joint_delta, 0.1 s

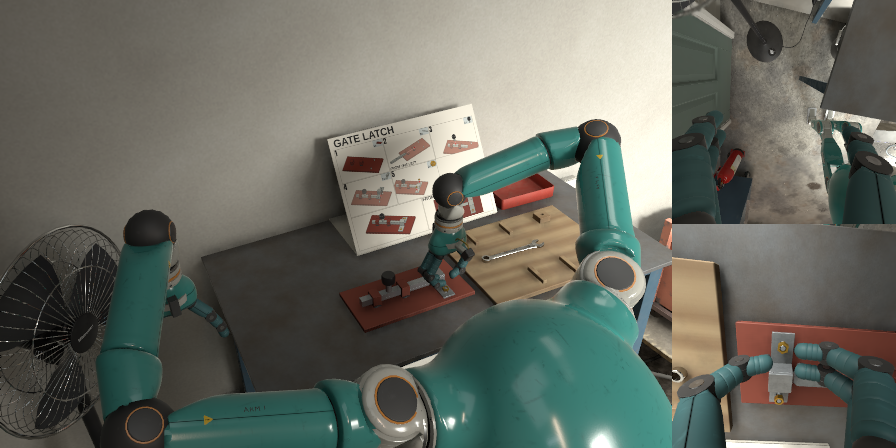R joints 137 75 -104 122 108 -73 -20, 432 -177 47, 0 1 -100, 1 100 1, 21, tips 0 -20 130, 12 18 131, -12 18 131. L joints 149 109 -96 106 -68 109 -60, 399 422 207, 0 0 -100, 0 -100 0, 126, tips 0 75 145, 12 -74 147, -12 -74 147. Torso joints 385. Base. Camera -406 544 942, 73 -40 -55, -51 -86 -7

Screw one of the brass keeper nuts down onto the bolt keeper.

R488498528493506475211499t500500500i500500500m500500500 L500500500500500500501500 B500500500
